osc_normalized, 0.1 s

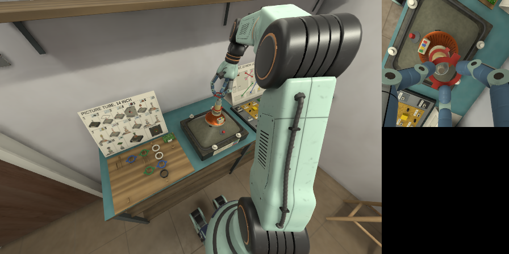R 457 -208 350, 0 19 -98, 100 1 0, 33, tips 0 -23 147, 21 12 147, -23 12 147. Base. Camera 42 174 739, 56 -29 -77, -46 -89 0

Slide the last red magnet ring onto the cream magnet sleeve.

[-0.004, -0.016, -0.053, 0.000, 0.000, 0.000, 0.74, 0.000, 0.000, 0.000, 0.000, 0.000, 0.000, 0.000, 0.000, 0.000, 0.000, 0.000, 0.000]
